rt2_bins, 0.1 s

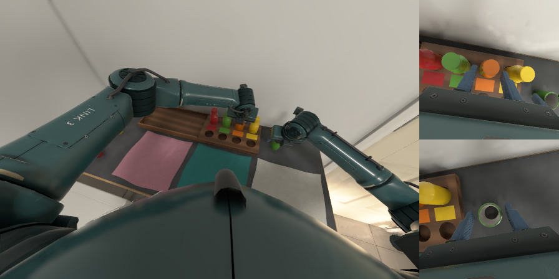R 509 -250 48, 42 -6 -90, -12 -99 1, 64. L 583 -89 86, 50 -13 -86, -24 -97 0, 49. Base. Head 6 52. Camera 105 8 530, 62 6 -78, 10 -99 0

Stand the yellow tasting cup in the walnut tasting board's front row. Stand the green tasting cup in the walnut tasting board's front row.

0 128 128 128 128 128 128 106 122 131 141 128 128 128 141 128 128 128 128 128
